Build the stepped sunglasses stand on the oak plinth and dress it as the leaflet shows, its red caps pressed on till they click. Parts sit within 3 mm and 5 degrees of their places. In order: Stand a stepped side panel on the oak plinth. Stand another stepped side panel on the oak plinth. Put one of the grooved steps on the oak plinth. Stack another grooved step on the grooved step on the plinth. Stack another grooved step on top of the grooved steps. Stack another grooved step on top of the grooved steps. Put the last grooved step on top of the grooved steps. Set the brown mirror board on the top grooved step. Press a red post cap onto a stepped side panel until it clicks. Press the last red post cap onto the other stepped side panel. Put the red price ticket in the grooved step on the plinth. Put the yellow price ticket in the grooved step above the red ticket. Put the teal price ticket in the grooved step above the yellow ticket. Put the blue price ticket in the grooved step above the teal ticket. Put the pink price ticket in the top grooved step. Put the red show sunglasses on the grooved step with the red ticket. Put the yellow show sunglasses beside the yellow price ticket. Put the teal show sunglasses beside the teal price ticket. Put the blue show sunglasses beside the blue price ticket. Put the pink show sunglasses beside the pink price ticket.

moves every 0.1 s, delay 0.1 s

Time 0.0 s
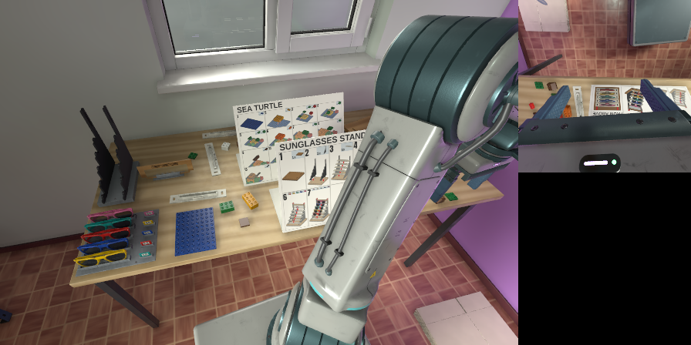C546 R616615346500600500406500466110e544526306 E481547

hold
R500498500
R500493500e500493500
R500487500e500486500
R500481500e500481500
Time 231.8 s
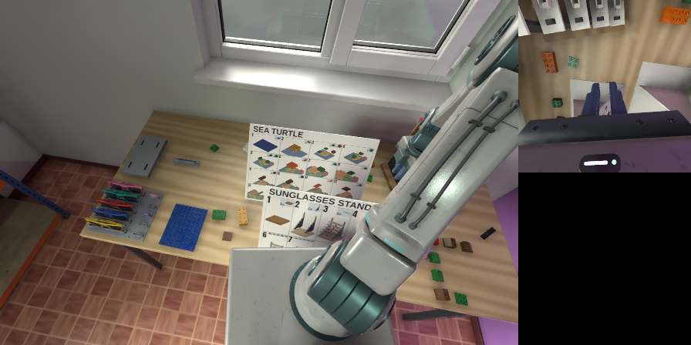C557 R603670359500600501504501400014e575538318 E500557

R444497497
R444499498500501500500
R444500499500502500500
R444502501500502501500
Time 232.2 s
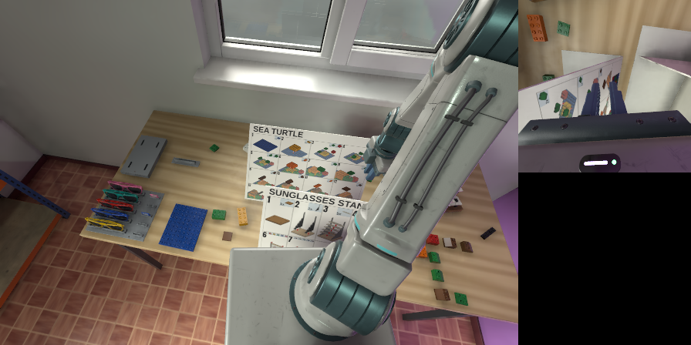C557 R581669358501600500502500400014e562533318 E500557

R444503501500502501500
R444504501
R444505502500502500500
R444506503
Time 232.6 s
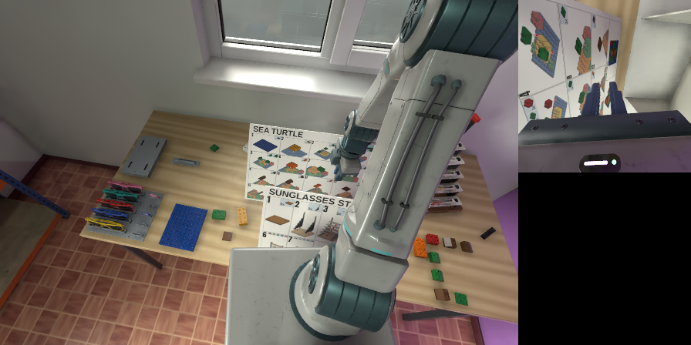C557 R557670358500600500499500400014e548532321 E500557

R444507503500502500500
R445508502e462505508
R445508502500502501500e461506507
R444508503e462508506
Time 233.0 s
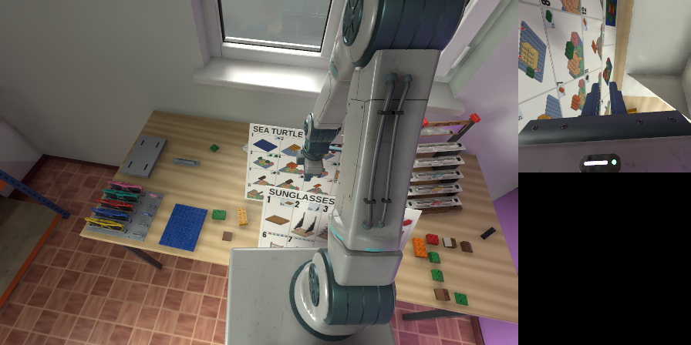C557 R533674359500600500497500400014e532534325 E500557

R444509503500502500500e463509505
R444510502e462511503
R445510502500502500500e462512501
R445511501e462513500
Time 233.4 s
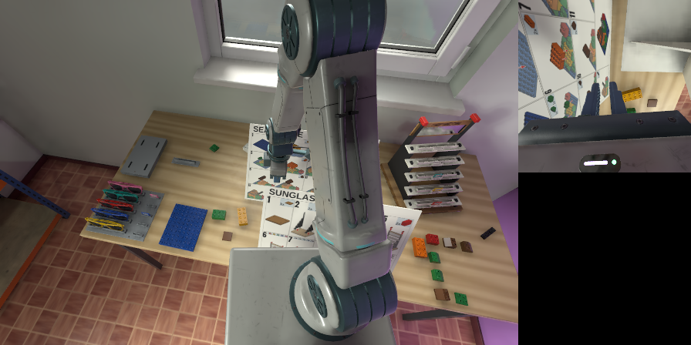C557 R506678360501600500493500400014e515538326 E500557

R445511500500502501500e463513499
R445511500
R446511499500501500500
R446512498500502500500
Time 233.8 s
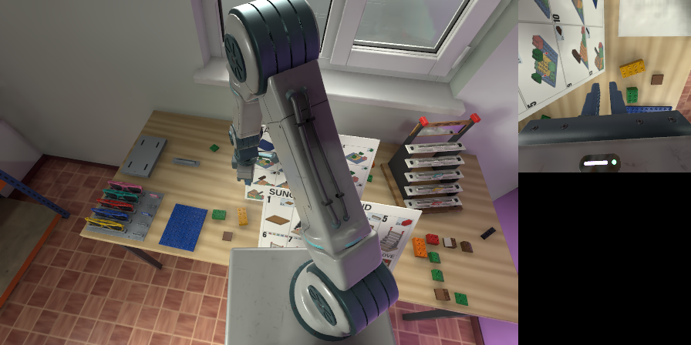C557 R485683360500600500491500400014e498545325 E500557

R445512498
R445512497500502501500
R446512495
R446512493501502500500
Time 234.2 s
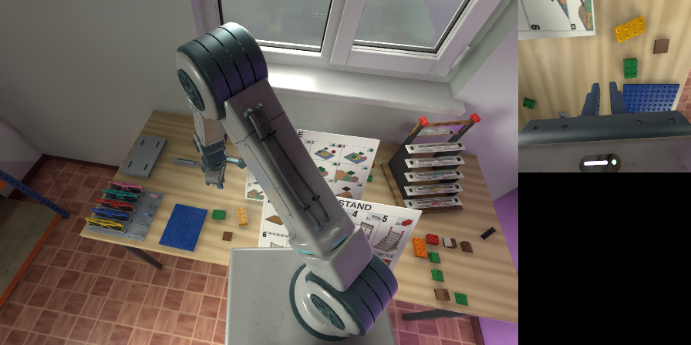C557 R458688358500600499488499401014e484554322 E500557

R446512493501502500500
R446513492e468525486
R447513491500502501500e469526485
R446513489
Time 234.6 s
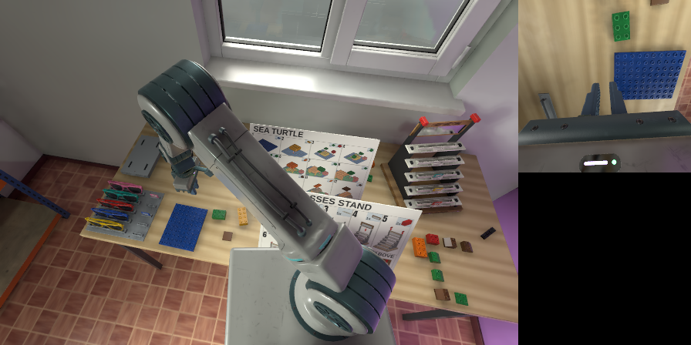C557 R438693355500600500486500401014e470564315 E500557

R447513488500502500500
R448513487
R448513485
R448514484
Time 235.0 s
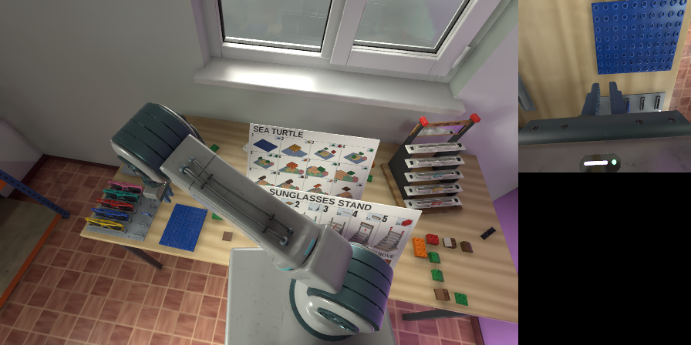C557 R415699349501600500483500401014e459578309 E500557

R450514484
R463516488
R478516492
R490510497
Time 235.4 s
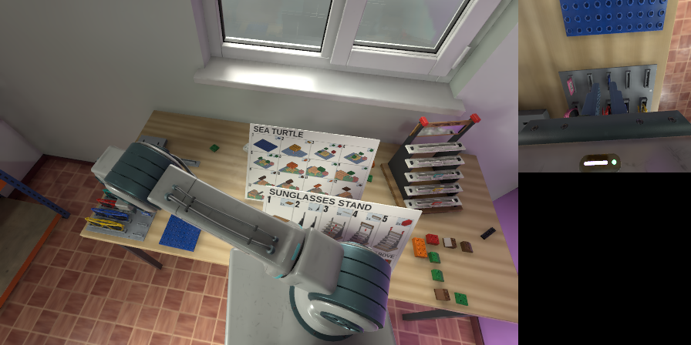C557 R397706343501600500483500401014e453592305 E500557

hold
R500500500
hold
R500501500
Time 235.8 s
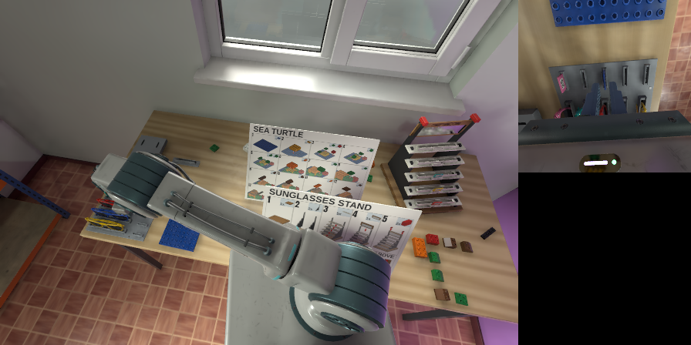C557 R395708342500600500483500401014e452593305 E500557

R500506501
R501511501
R501513500
R501512499
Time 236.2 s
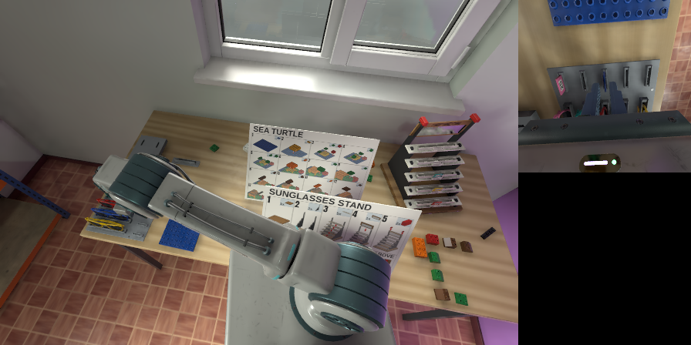C557 R395712342500600500483500401014e452596306 E500557

R500507500
hold
hold
R501500499500500500486
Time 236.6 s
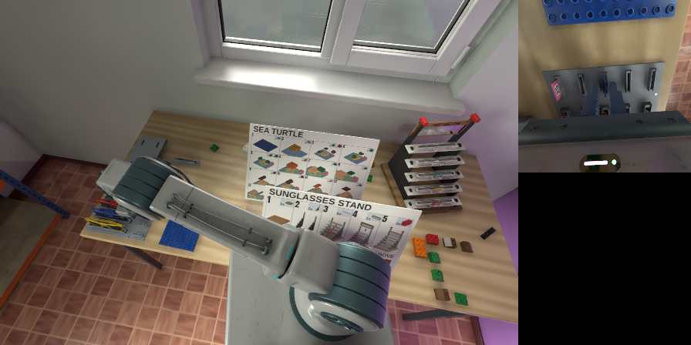C557 R395713342500600500483500401014e452598306 E500557

hold
R500500500
hold
hold
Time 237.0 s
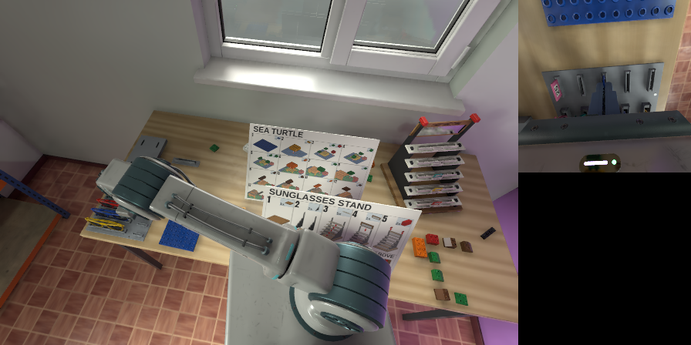C557 R395713342500600500483500401001e452598306 E500557

hold
R502483500
R505466501
R516456502501499501500e509454495
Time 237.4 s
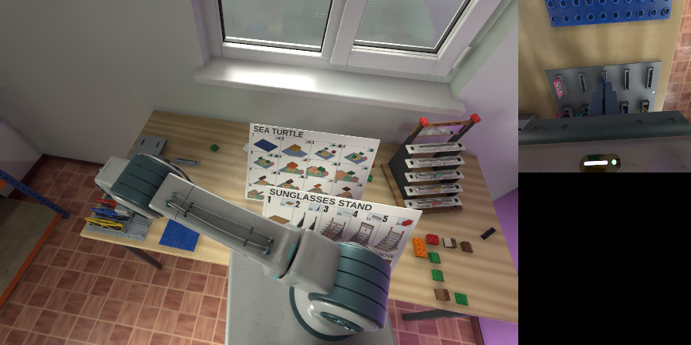C557 R396706343500600500483500401001e453591305 E500557

R528458504500498501500e516448498
R538463505500498501500e520449501
R545469507500498501500e524452504
R549475506
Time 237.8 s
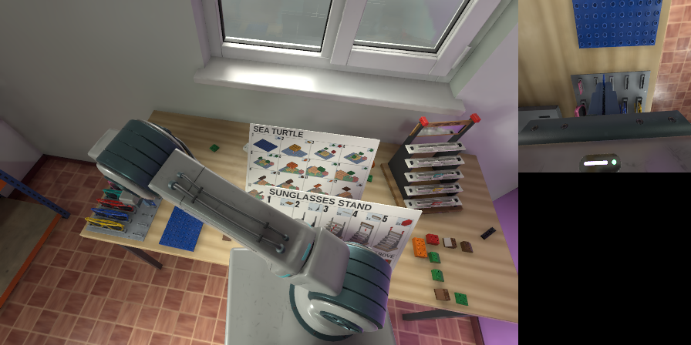C557 R411691345498600500486500401001e461569306 E500557

R551479507500498500500
R552482507500498500500
R552483506
R553485506500498500500
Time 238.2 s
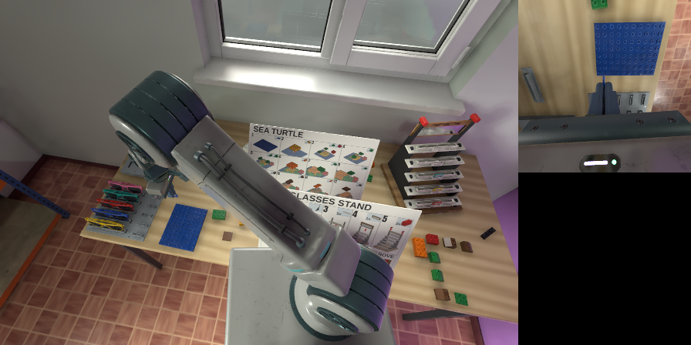C557 R433682348497600501488500401001e473554309 E500557

R553486506500498501500
R553487506499498501500
R553488506
R553488506500498500500e532481505
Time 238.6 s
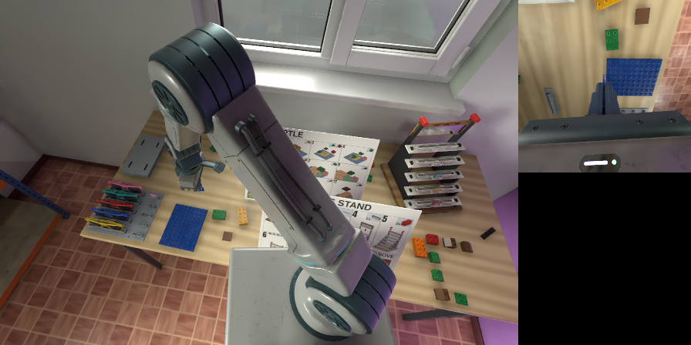C557 R456677351496600500491500400001e488543314 E500557

R553488506e533482504
R554488505500498501500e535483505
R554489505e536484505
R553489505500498501500
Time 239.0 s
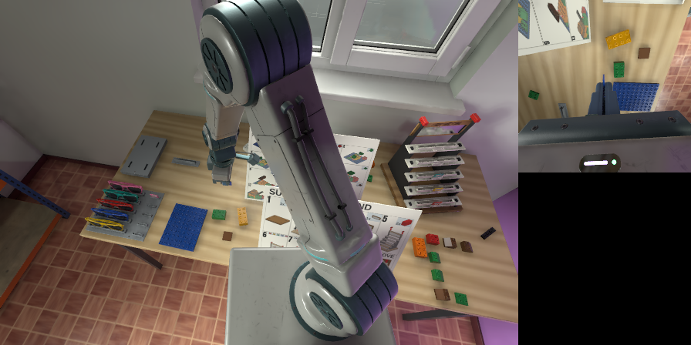C557 R479671353494600501494500400001e504536316 E500557

R553489504
R554489504500499500500
R554489504500498500500
R554489504
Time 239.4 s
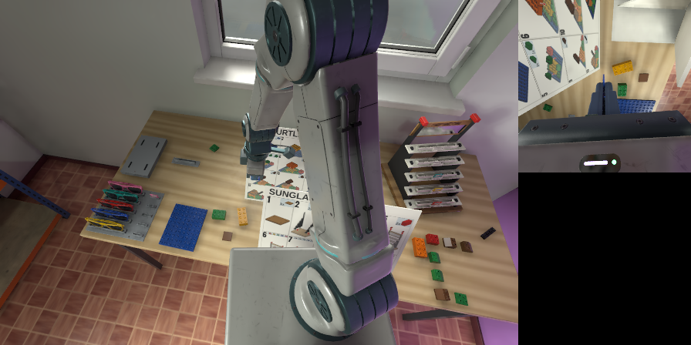C557 R502667355493600501497501400001e520530316 E500557

R554490504500498501500
R554491504
R554491504500498501500
R554492504e526497495
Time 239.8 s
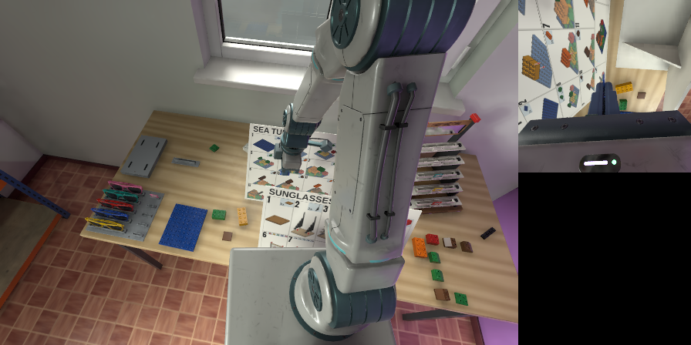C557 R529662358491600501500501400001e536527314 E500557

R554493504500499500500
R554494505499498500500
R555494505
R555496506500498501500
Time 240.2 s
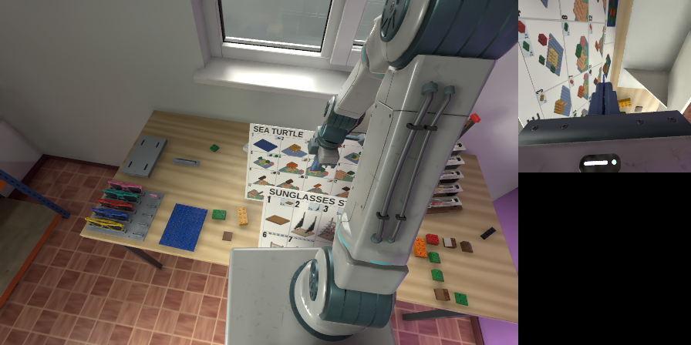C557 R549659360491600500502500400001e547527313 E500557

R554497506
R554498506500499500500
R554499506500498500500
R554501507500498501500
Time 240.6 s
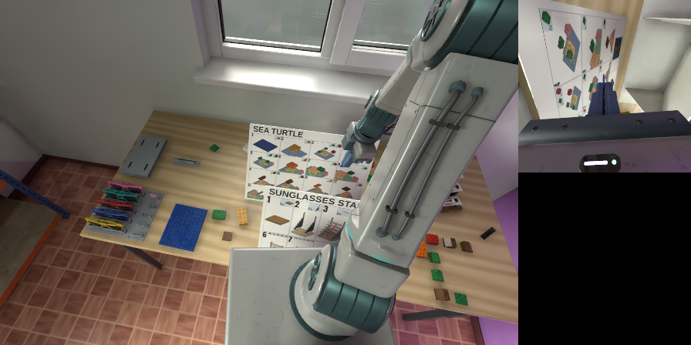C557 R573659362490599500504500400001e559529314 E500557

R555502508500498501500
R554503509e525514510
R553504509500499500500e524516510
R553505509500498500500e527519510
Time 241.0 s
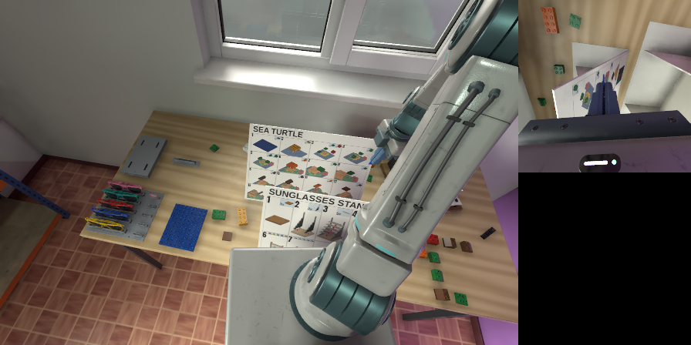C557 R599660367488599499507500400001e570536318 E500557

R554506509500498501500e529521509
R554506510
R553507510501499500500
R547507509501498500500
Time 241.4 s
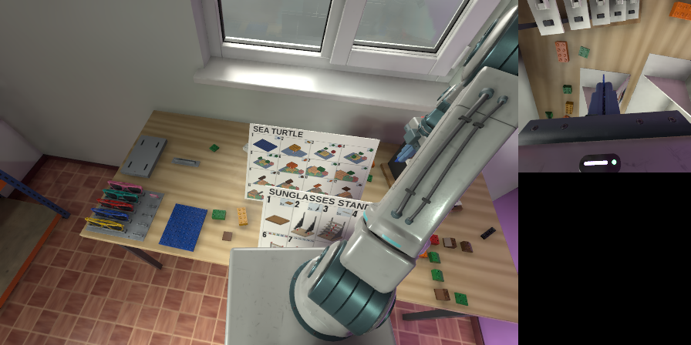C557 R622663371487599499509500400001e583546322 E500557

R542507508
R539507508
R538507508500500500500
R538508508
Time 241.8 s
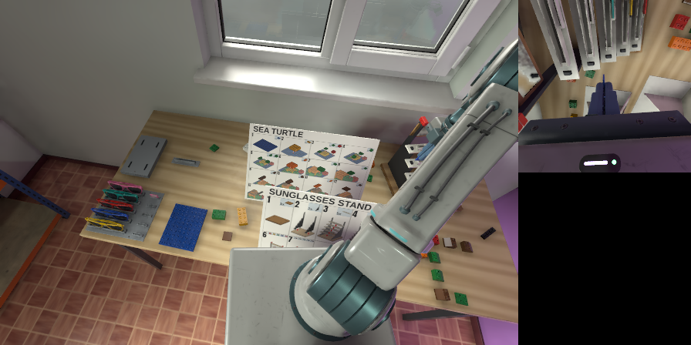C557 R639666375486599499510500401001e593556324 E500557

R538508508
R537508509
R535509508
R527514506
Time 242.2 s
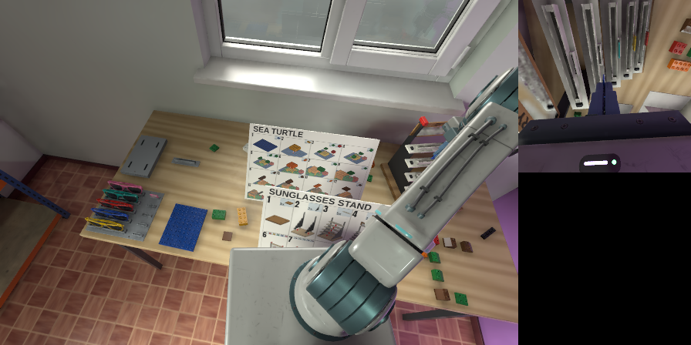C557 R654670378486599499510500401001e602570326 E500557

R517517504
R507511502
hold
R500500500
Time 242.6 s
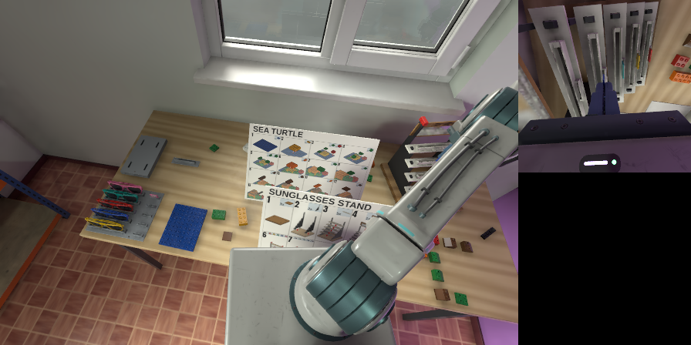C557 R657674379486599499510500401001e605577327 E500557

hold
hold
R499503500
R499506501
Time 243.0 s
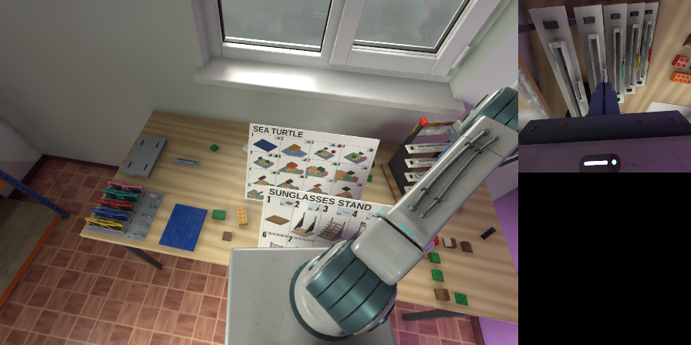C557 R657675379487599499510500401001e605577327 E500557

R500507501
R501505501
R502503500500500499500
R502501500500500498500
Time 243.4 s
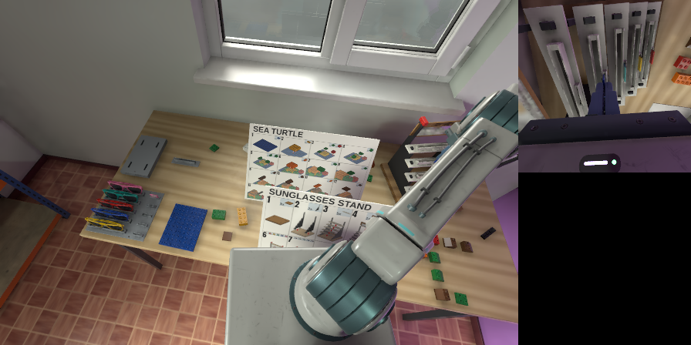C557 R658677379487599499510500401001e606579328 E500557

R501501500500500496500
R499501500501500493500
R498501500501500492500e487485506
R499502500500500492500
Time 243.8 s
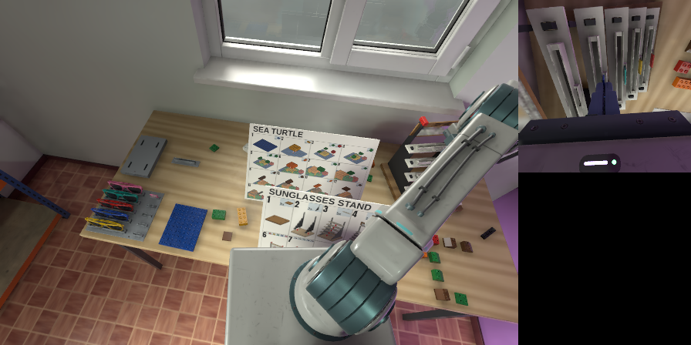C557 R658677379496600500510500401001e602575329 E500557

R499503500500500495500
R499504500500500497500
R500502500
hold
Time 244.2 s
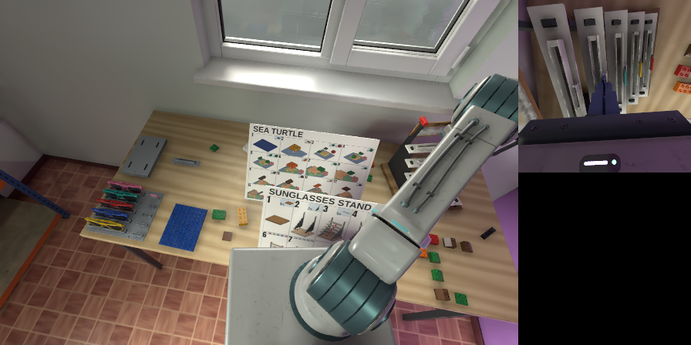C557 R657678380501600500510500401001e600573331 E500557

hold
R500501500500500501513
hold
hold
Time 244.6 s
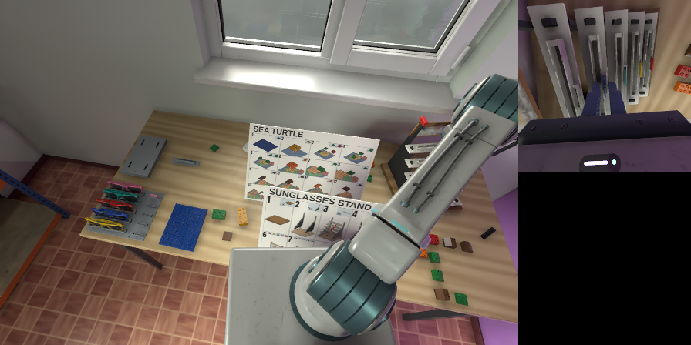C557 R657679379500600500510500401014e600573330 E500557

hold
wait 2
R497483499
R491467497
R475463494501501499500
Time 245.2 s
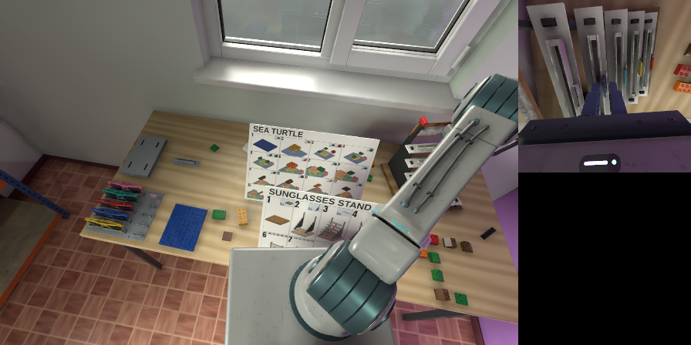C557 R656674379500600500510500401014e598568329 E500557

R460470491500502500500
R452477489
R449482489500502500500
R448486489500502500500
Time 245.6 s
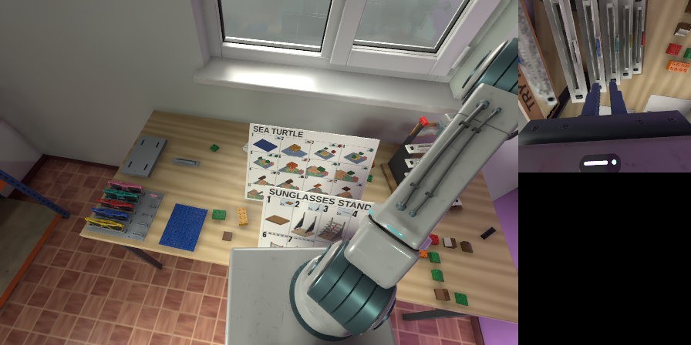C557 R639662375501600500508500400014e586550324 E500557

R446489489499502501500
R446492489e467474492
R446493490500501500500
R446494490500502500500
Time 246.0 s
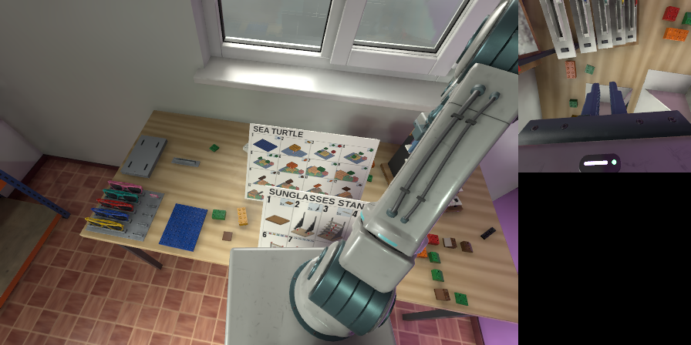C557 R616657370501600500506500400014e571538320 E500557

R445496491
R445498492499502501500
R445499492
R445501492500502500500
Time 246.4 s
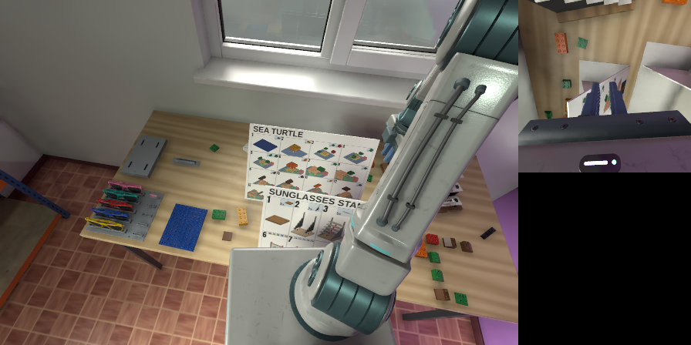C557 R592656366501600500503500400014e559531316 E500557

R445502493500502500500
R445503494
R445504495500501501500
R445505495500502501500e473496499
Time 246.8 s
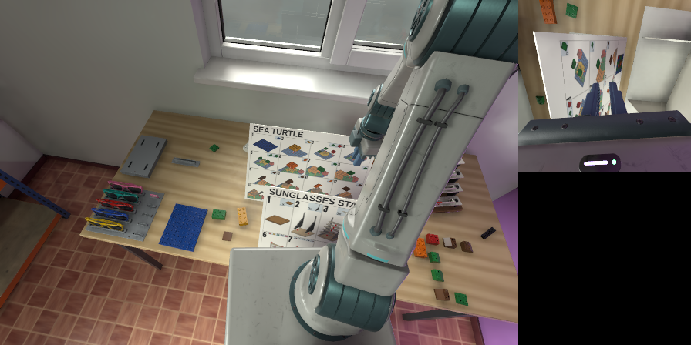C557 R569657363501600500501500400014e549527313 E500557

R445506495
R445508496500502500500
R445508496500502500500
R445509496
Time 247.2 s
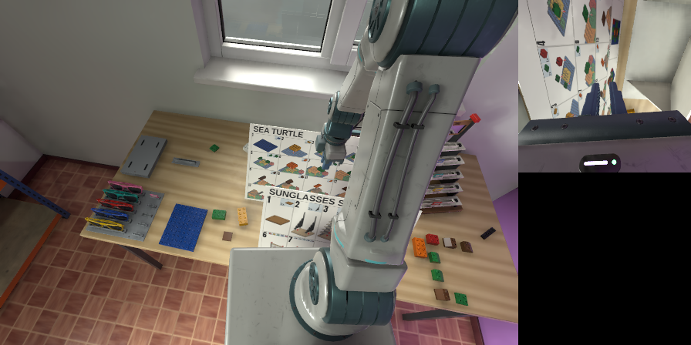C557 R542660361501600500497500400014e536527314 E500557

R445510497500501501500
R446511498500502501500
R447511498500502500500
R446512498500502500500
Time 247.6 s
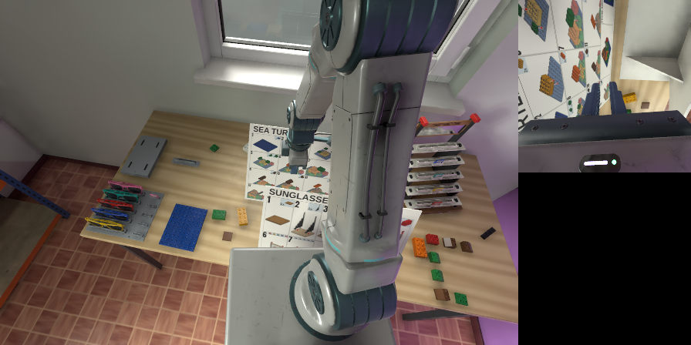C557 R521664359500600500495500400014e524529316 E500557

R445512499
R446513499500502501500e465513504
R447513499
R447514499500501500500
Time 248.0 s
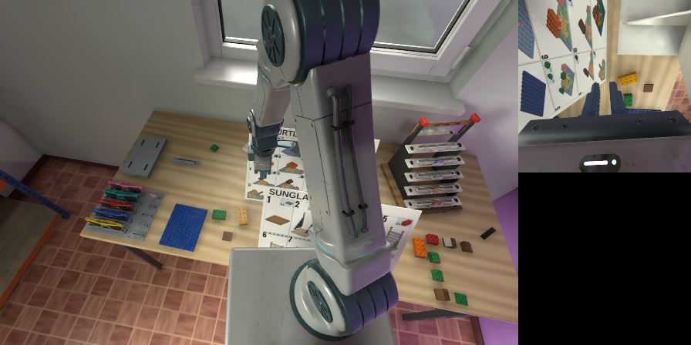C557 R498670358500600500493500400014e509535318 E500557

R446515500500502500500
R446515500
R447515501500502501500
R448516501
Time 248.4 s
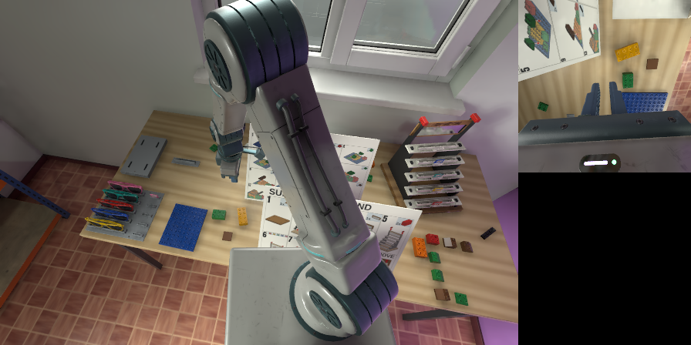C557 R475676358501600500490500400014e495543319 E500557

R448517501500501501500
R447517501501501500500
R447518501501502500500e465528495
R448518502500502501500e467530495
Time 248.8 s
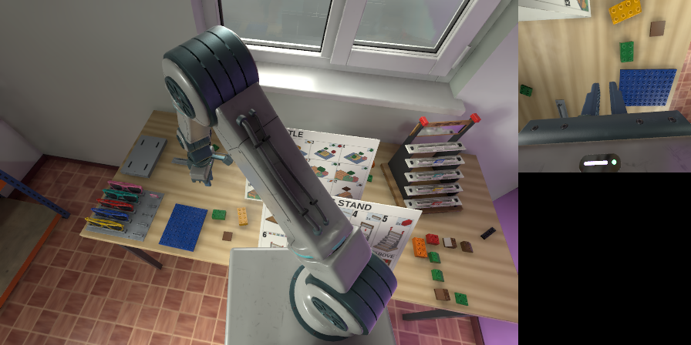C557 R452684358501600500488500401014e480554318 E500557

R448518503500502501500e470532496
R448519503
R448519503501501500500
R449520503500502500500
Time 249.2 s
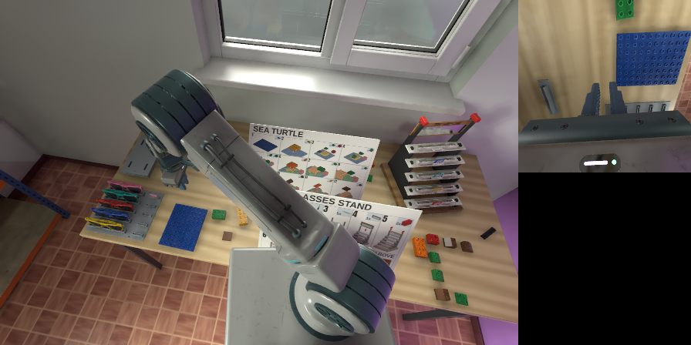C557 R429692359500600500485500401014e467569317 E500557

R449520503500502501500
R449520503
R452521503
R464522503
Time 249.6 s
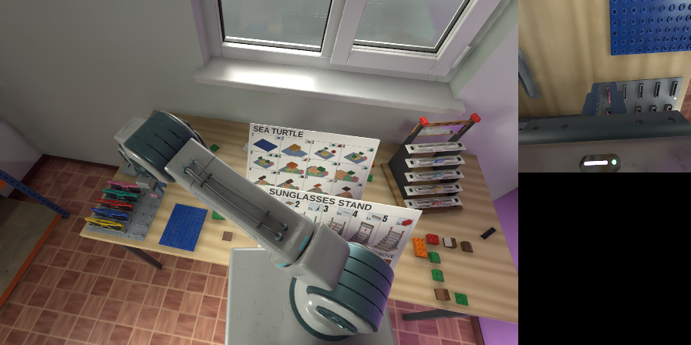C557 R407700360500600500483500401014e458590316 E500557

R478520502
R490512502
hold
hold
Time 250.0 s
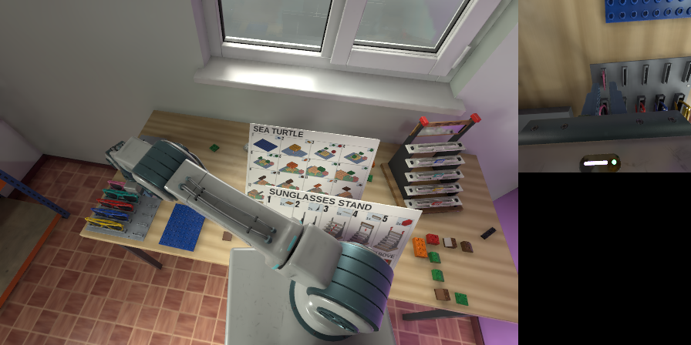C557 R398707361500600500483500401014e457600316 E500557

hold
R500506501
R500512501
R501515500
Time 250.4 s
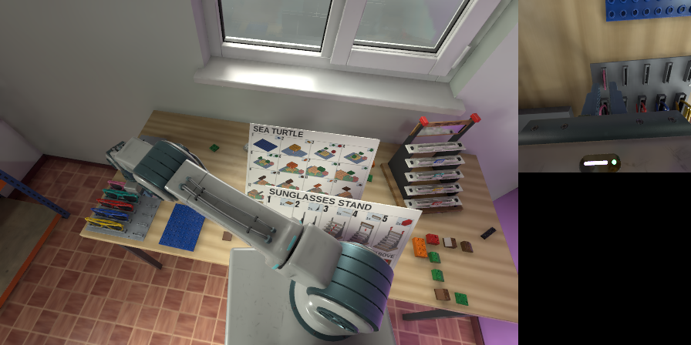C557 R398709361500600500483500401014e457602317 E500557

R501512500
R501507500
R500502500
hold
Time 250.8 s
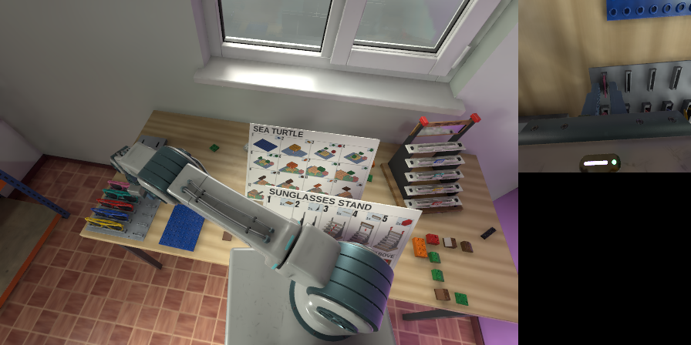C557 R399713361500600500483500401014e457605317 E500557

R500499500500500500486
hold
hold
hold
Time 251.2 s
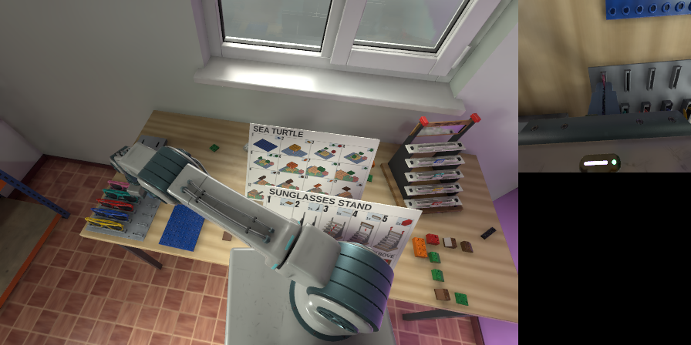C557 R399713361500600500483500401001e457605317 E500557

hold
hold
R501484500
R505467500
R517458500
